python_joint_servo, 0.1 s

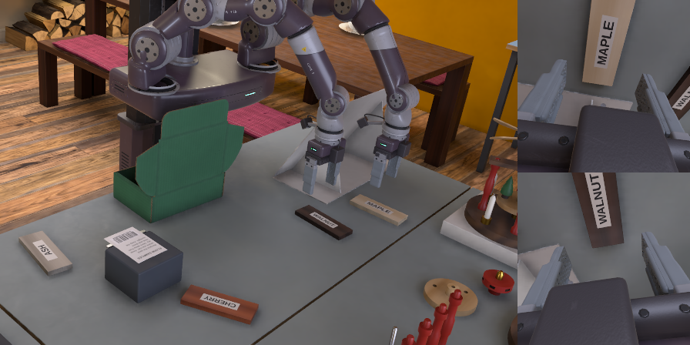R joints -31 44 22 78 0 35 31, 455 45 104, 1 0 -100, -1 -100 0, 79. L joints 4 47 20 76 0 39 2, 526 224 105, -1 0 -100, 11 -99 0, 78. Torso joints 777. Base. Camera 1303 -1143 845, -59 67 -45, 70 70 12
right.servo_j([-0.535, 0.766, 0.389, 1.361, -0.004, 0.618, 0.547])
right.gripper.move(0.079)
left.servo_j([0.073, 0.812, 0.348, 1.318, -0.004, 0.673, 0.041])
left.gripper.move(0.078)
torso.move(0.777)
base.move(0.000, 0.000, 0.000)

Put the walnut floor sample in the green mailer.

right.servo_j([-0.518, 0.878, 0.378, 1.270, -0.004, 0.607, 0.529])
right.gripper.move(0.077)
left.servo_j([0.075, 0.892, 0.359, 1.271, -0.004, 0.629, 0.039])
left.gripper.move(0.075)
